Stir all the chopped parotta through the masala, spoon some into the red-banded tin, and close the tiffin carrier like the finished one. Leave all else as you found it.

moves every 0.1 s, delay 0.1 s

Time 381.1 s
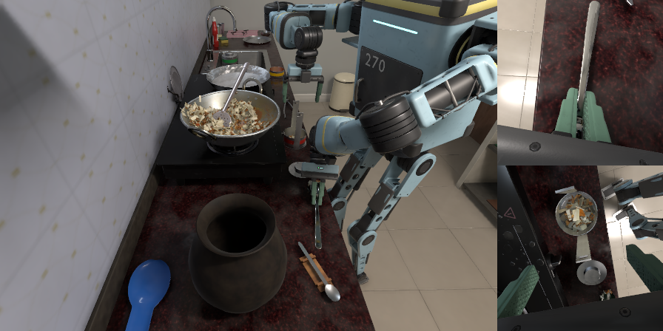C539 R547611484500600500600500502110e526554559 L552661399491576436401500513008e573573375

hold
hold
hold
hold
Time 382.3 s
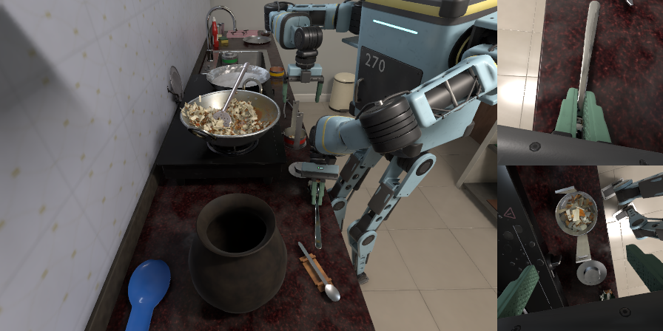C539 R547611484500600500600500502110e526554559 L552661399491576436401500514008e573573375

hold
hold
hold
hold
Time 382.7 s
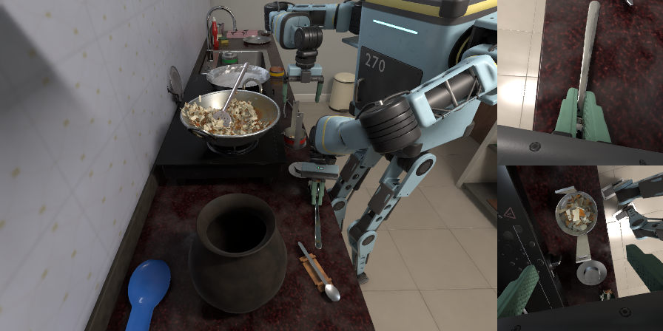C539 R547611484500600500600500502110e526554559 L552661399491576436401500514008e573573375

hold
hold
hold
hold
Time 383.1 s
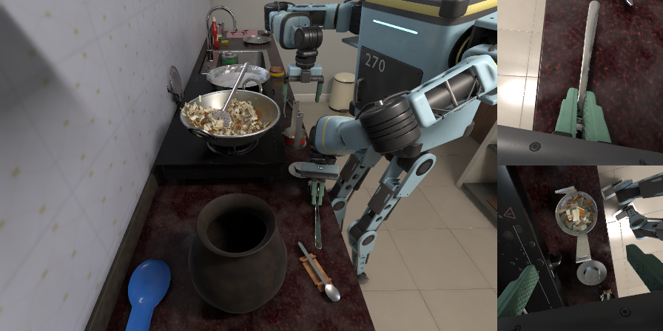C539 R547611484500600500600500502110e526554559 L552661399491576436401500514008e573573375

hold
hold
hold
hold
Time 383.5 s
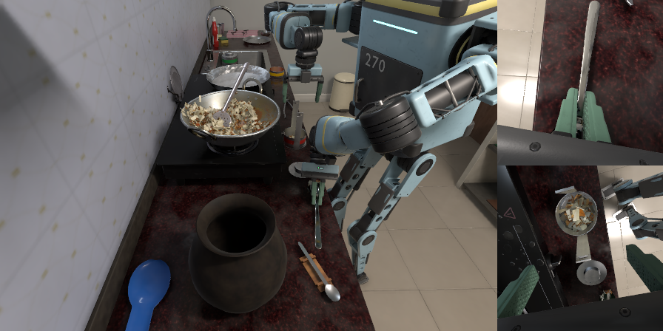C539 R547611484500600500600500502110e526554559 L552661399491576436401500514008e573573375

hold
hold
hold
hold
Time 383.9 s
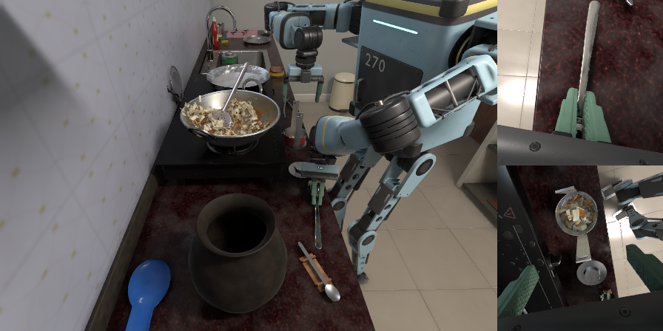C539 R547611484500600500600500502110e526554559 L552661399491576436401500514008e573573375

hold
hold
hold
hold
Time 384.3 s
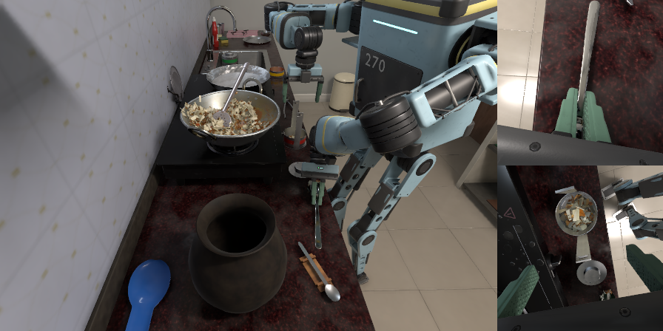C539 R547611484500600500600500502110e526554559 L552661399491576436401500514008e573573375

hold
hold
hold
hold
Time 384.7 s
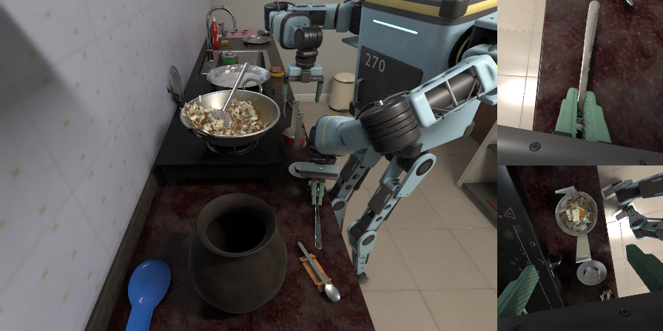C539 R547611484500600500600500502110e526554559 L552661399491576436401500514008e573573375

hold
hold
hold
hold
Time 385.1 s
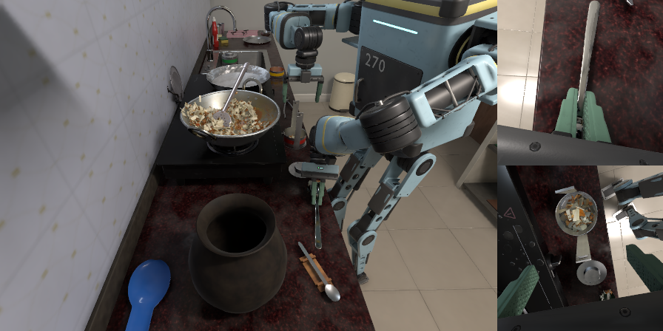C539 R547611484500600500600500502110e526554559 L552661399491576436401500514008e573573375

hold
hold
hold
hold
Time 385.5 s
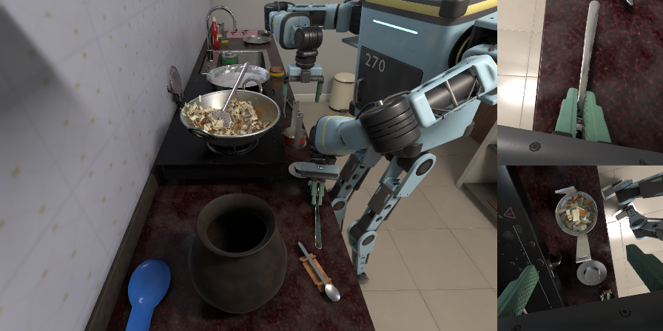C539 R547611484500600500600500502110e526554559 L552661399491576436401500514008e573573375

hold
L500492500
L500484500
L498479499500502500500
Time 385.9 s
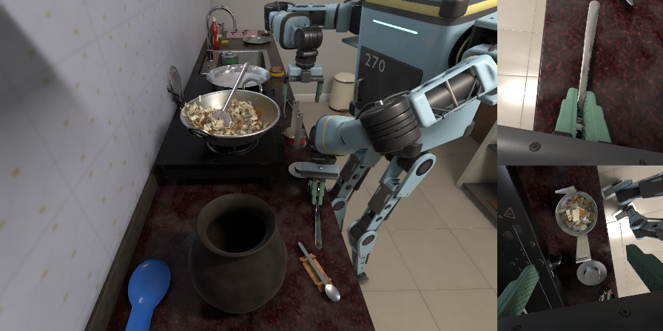C539 R547611484500600500600500502110e526554559 L552660399491577436401500514008e573572374

L498480500500506500500
L495486500500511500500
L493494500500516500500
L492498500500519500500
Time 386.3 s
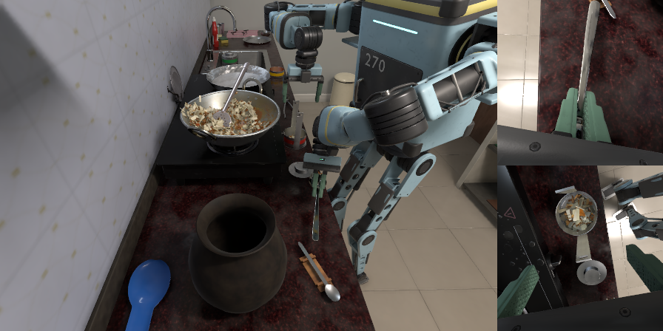C539 R547611484500600500600500502110e526553559 L551652399485577438403500523008e573566371

L491499500500521500500
L491499501500522500500
L491498501500522500500
L491498501500521500500
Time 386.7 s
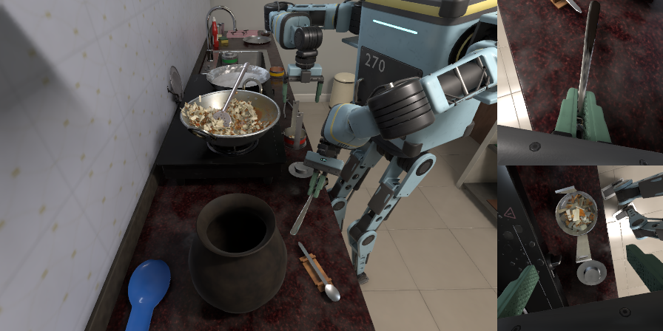C539 R546611484500600500600500502110e526554559 L547651399466577445415500552008e573561369

L490500501500521500500
L487502501500521500500e508497486
L483504501500522500500e514506479
L478507500500521500500e517511477
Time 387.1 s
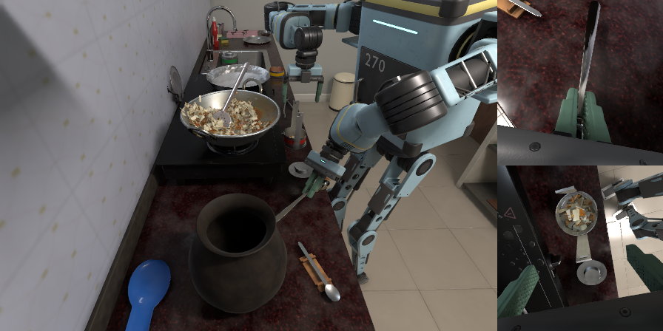C539 R546611484500600500600500502110e526553559 L542651399450577459436500577008e575557365

L475508499500520500500e517512479
L478508499500518500500e516510483
L483507500501515500500e513509487
L489508500501510500500e509510492
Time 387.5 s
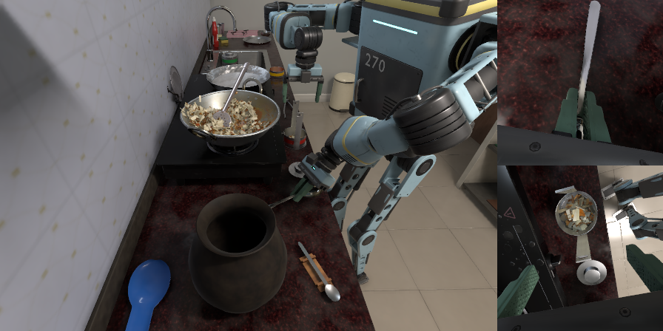C539 R546611484500600500600500502110e526553559 L532654398441577476462501593008e582562357

L493511500500505500500e506512496
L496511500500502501500e504512500
L499511500e502510501
L501508500e501507500
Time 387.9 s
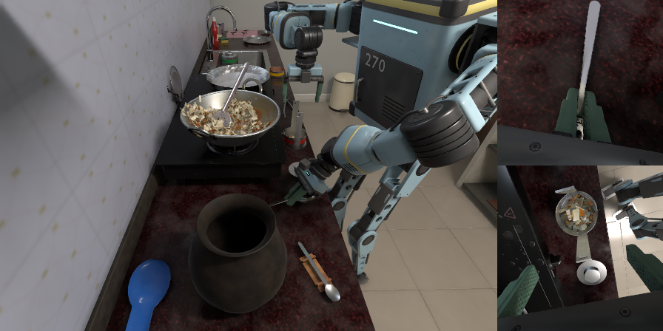C539 R546611484500600500600500502110e526553559 L528658398438577482472500596008e585567355

hold
L500499500
hold
hold
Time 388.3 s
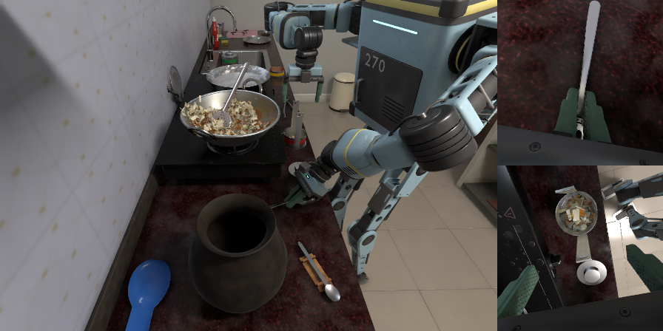C539 R546611484500600500600500502110e526554559 L529660398438576482472500596008e585569355

hold
hold
hold
hold
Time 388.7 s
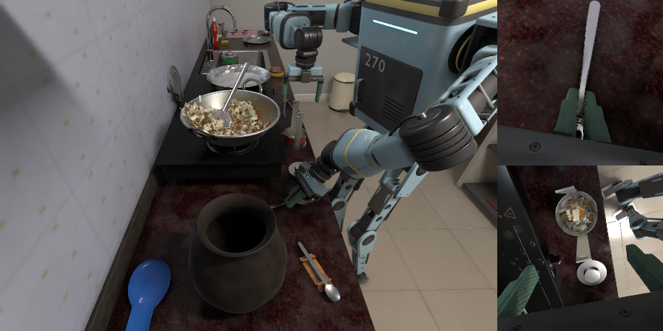C539 R546611484500600500600500502110e526554559 L529660398438576482472500596008e585569355

hold
hold
hold
hold
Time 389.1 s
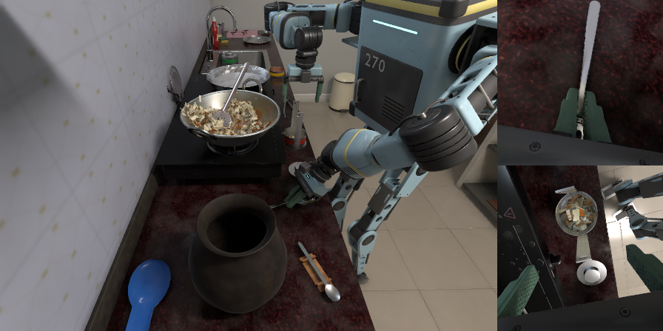C539 R546611484500600500600500502110e526554559 L529660398438576482472500596008e585569355

hold
hold
hold
hold
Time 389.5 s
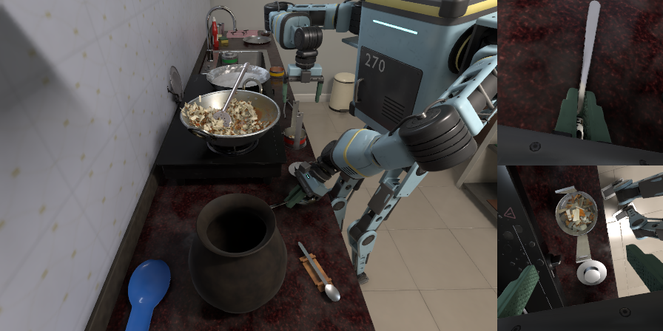C539 R546611484500600500600500502110e526554559 L529660398438576482472500596008e585569355

hold
hold
hold
hold
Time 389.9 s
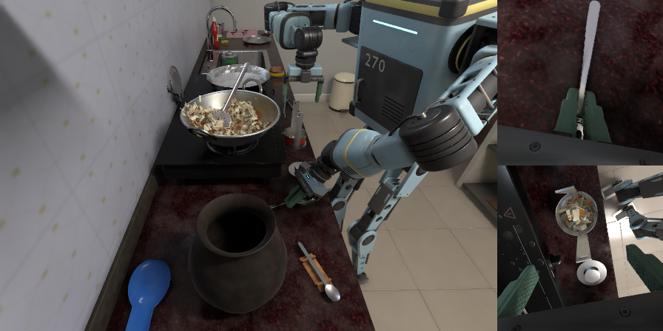C539 R546611484500600500600500502110e526554559 L529660398438576482472500596008e585569355

hold
hold
hold
hold
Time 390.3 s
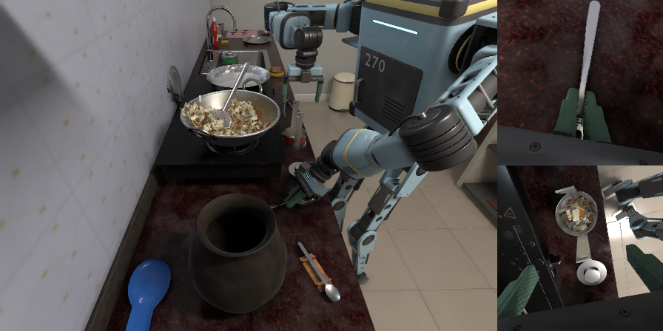C539 R546611484500600500600500502110e526554559 L529660398438576482472500596008e585569355

hold
hold
hold
hold
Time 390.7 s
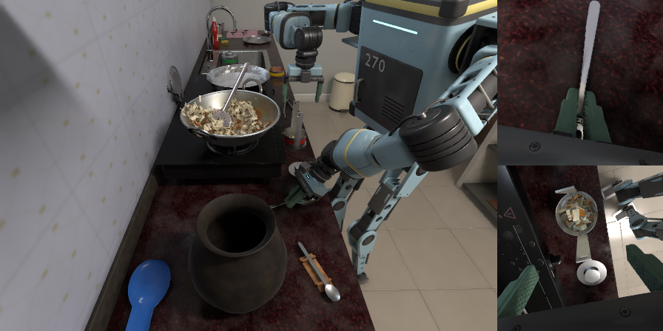C539 R546611484500600500600500502110e526554559 L529660398438576482472500596008e585569355

hold
hold
hold
hold
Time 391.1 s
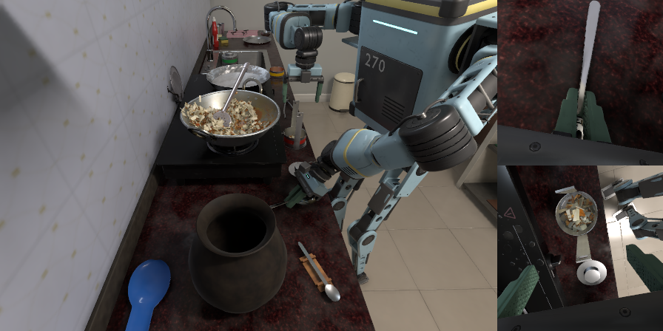C539 R546611484500600500600500502110e526554559 L529660398438576482472500596008e585569355

hold
hold
hold
hold
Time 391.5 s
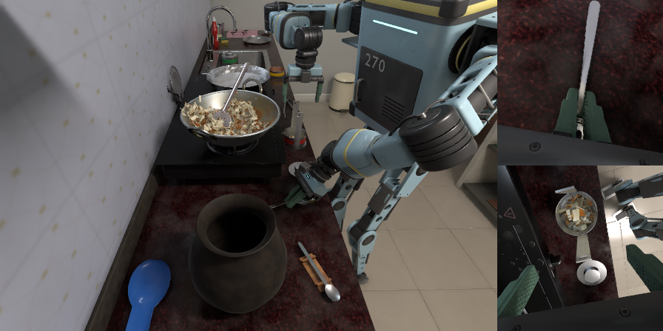C539 R546611484500600500600500502110e526554559 L529660398438576482472500596008e585569355

hold
hold
hold
hold
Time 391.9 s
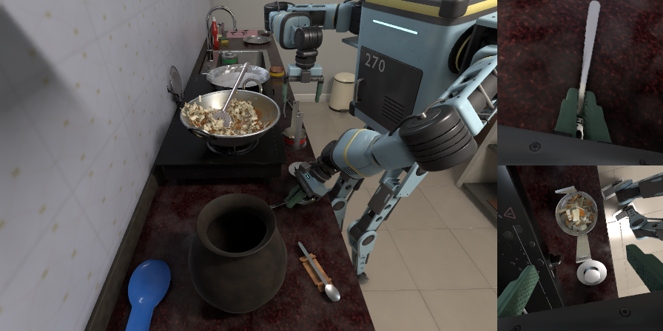C539 R546611484500600500600500502110e526554559 L529660398438576482472500596008e585569355

hold
hold
hold
hold
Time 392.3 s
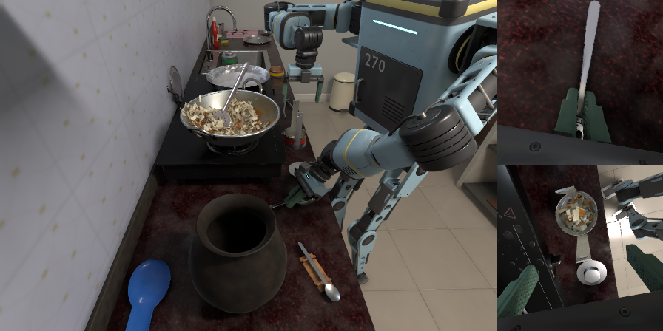C539 R546611484500600500600500502110e526554559 L529660398438576482472500596008e585569355

hold
hold
hold
hold
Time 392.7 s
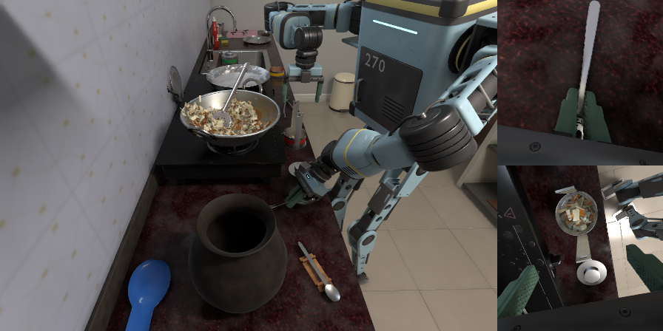C539 R546611484500600500600500502110e526554559 L529660398438576482472500596008e585569355

hold
hold
hold
hold
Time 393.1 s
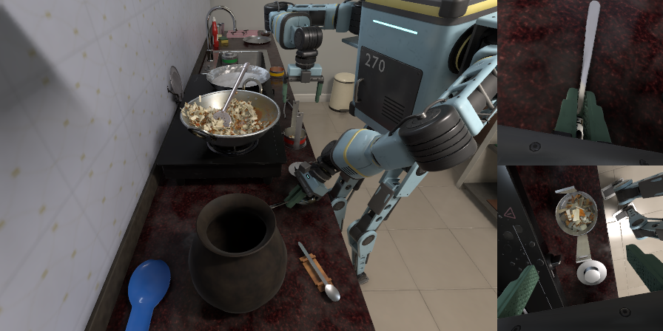C539 R546611484500600500600500502110e526554559 L529660398438576482472500596008e585569355

hold
hold
hold
hold
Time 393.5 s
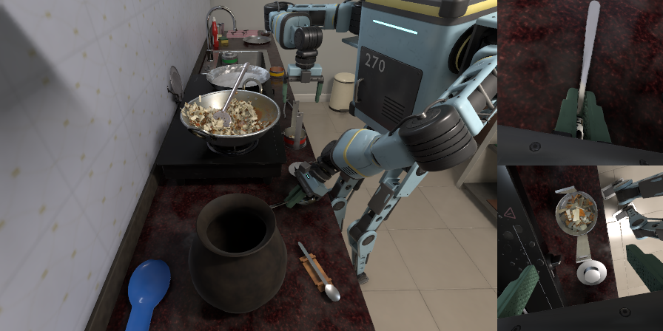C539 R546611484500600500600500502110e526554559 L529660398438576482472500596008e585569355

hold
hold
hold
hold
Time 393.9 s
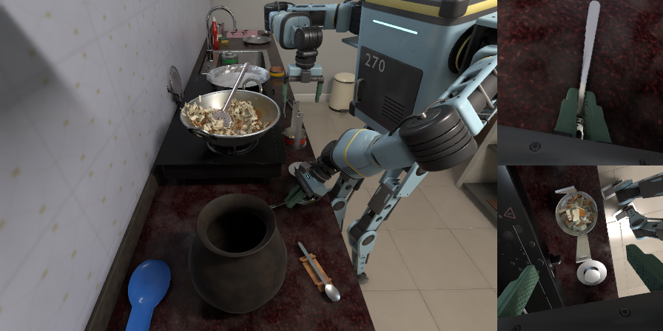C539 R546611484500600500600500502110e526554559 L529660398438576482472500596008e585569355

hold
hold
hold
hold
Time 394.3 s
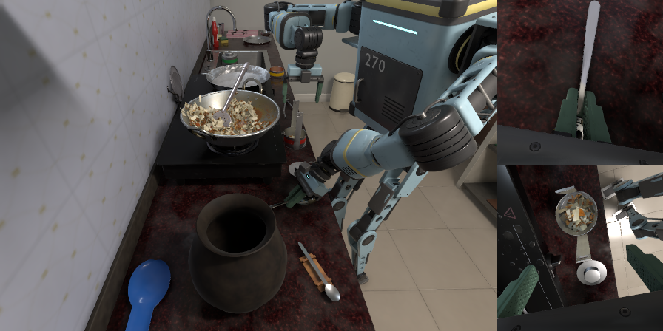C539 R546611484500600500600500502110e526554559 L529660398438576482472500596008e585569355

hold
hold
hold
hold
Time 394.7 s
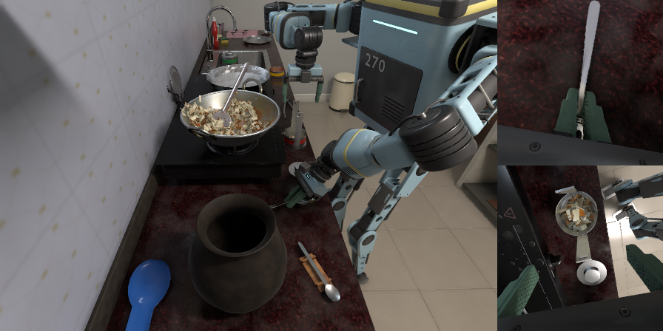C539 R546611484500600500600500502110e526554559 L529660398438576482472500596008e585569355

hold
hold
hold
hold
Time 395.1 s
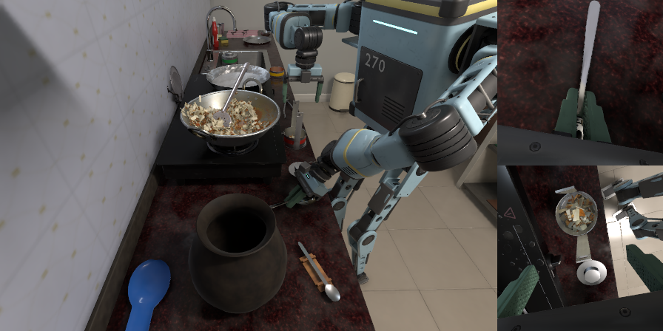C539 R546611484500600500600500502110e526554559 L529660398438576482472500596008e585569355

hold
hold
hold
hold
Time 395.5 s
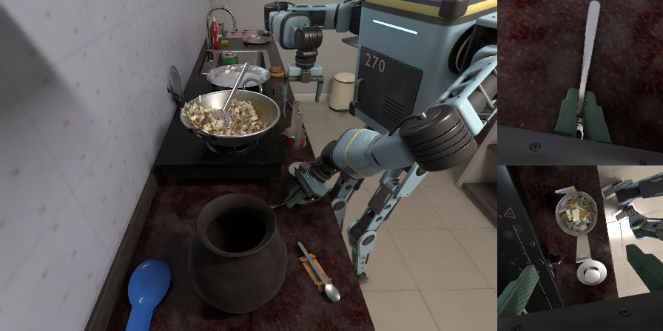C539 R546611484500600500600500502110e526554559 L529660398438576482472500596008e585569355

hold
hold
hold
hold
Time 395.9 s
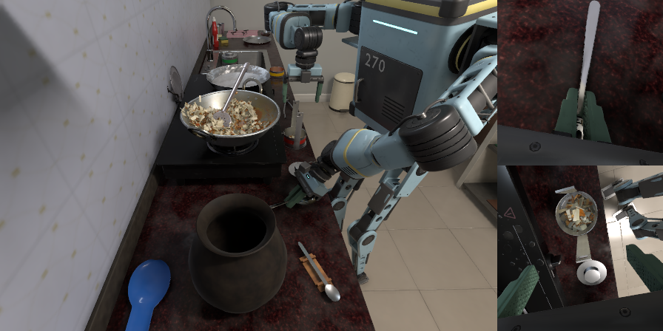C539 R546611484500600500600500502110e526554559 L529660398438576482472500596008e585569355

hold
hold
hold
hold
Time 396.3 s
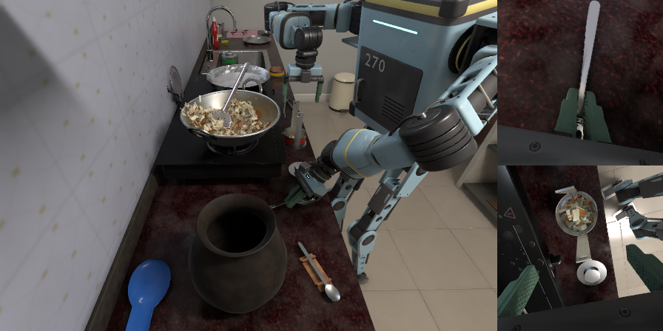C539 R546611484500600500600500502110e526554559 L529660398438576482472500596008e585569355

hold
hold
hold
hold
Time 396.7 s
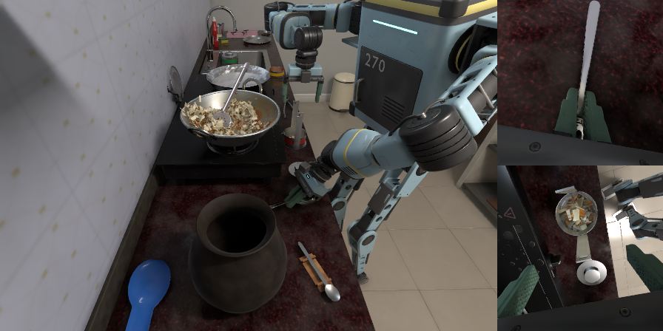C539 R546611484500600500600500502110e526554559 L529660398438576482472500596008e585569355

hold
hold
hold
hold
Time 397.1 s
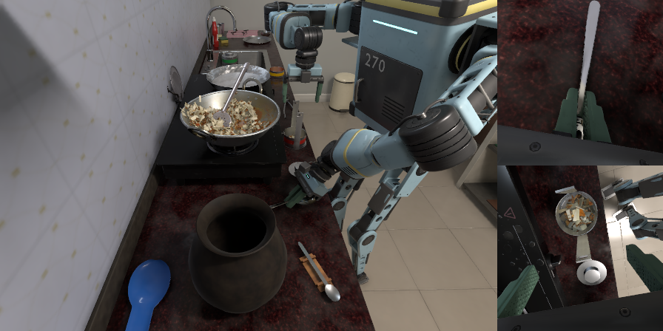C539 R546611484500600500600500502110e526554559 L529660398438576482472500596008e585569355

hold
hold
hold
hold
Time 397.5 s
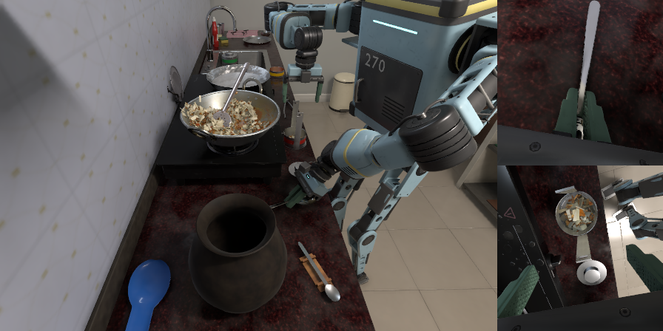C539 R546611484500600500600500502110e526554559 L529660398438576482472500596008e585569355

hold
hold
hold
hold
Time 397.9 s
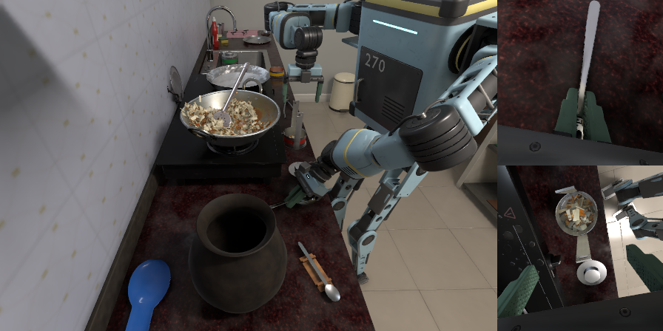C539 R546611484500600500600500502110e526554559 L529660398438576482472500596008e585569355

hold
hold
hold
hold
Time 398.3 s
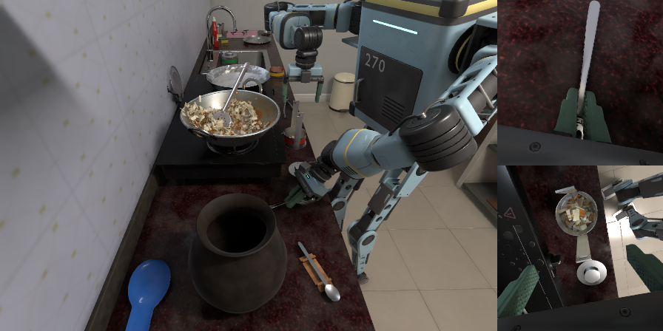C539 R546611484500600500600500502110e526554559 L529660398438576482472500596008e585569355

hold
hold
hold
hold
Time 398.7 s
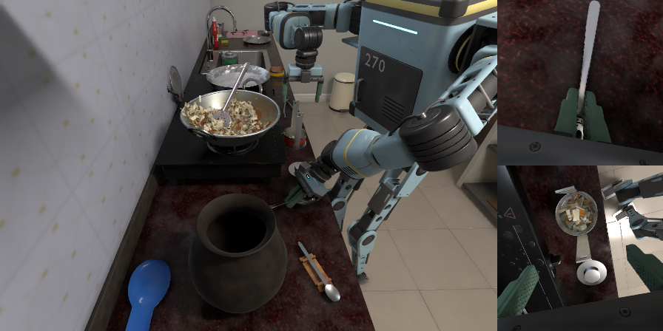C539 R546611484500600500600500502110e526554559 L529660398438576482472500596008e585569355

hold
hold
hold
hold
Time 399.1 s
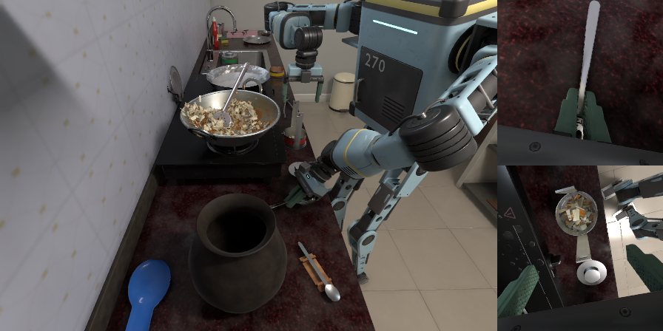C539 R546611484500600500600500502110e526554559 L529660398438576482472500596008e585569355

hold
hold
hold
hold
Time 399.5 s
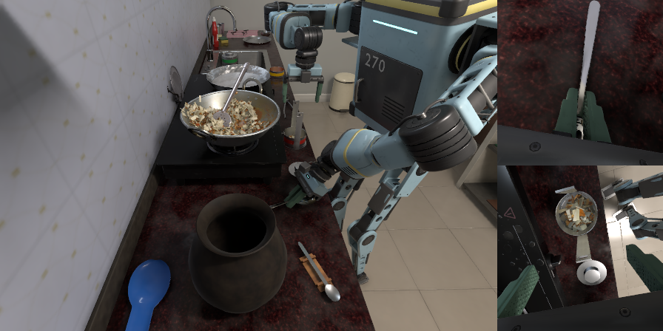C539 R546611484500600500600500502110e526554559 L529660398438576482472500596008e585569355

hold
hold
hold
hold
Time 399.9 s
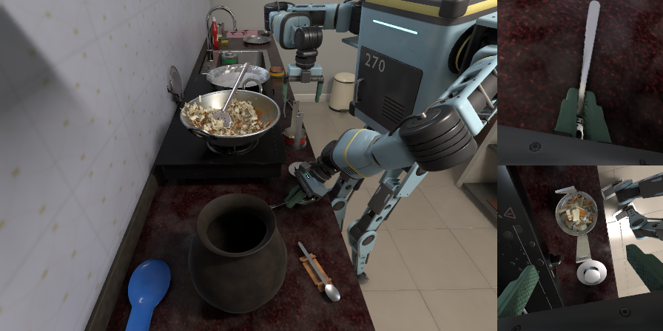C539 R546611484500600500600500502110e526554559 L529660398438576482472500596008e585569355

hold
hold
hold
hold
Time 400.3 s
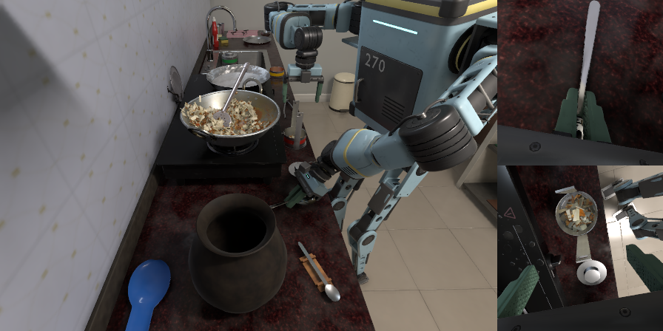C539 R546611484500600500600500502110e526554559 L529660398438576482472500596008e585569355

hold
hold
hold
hold
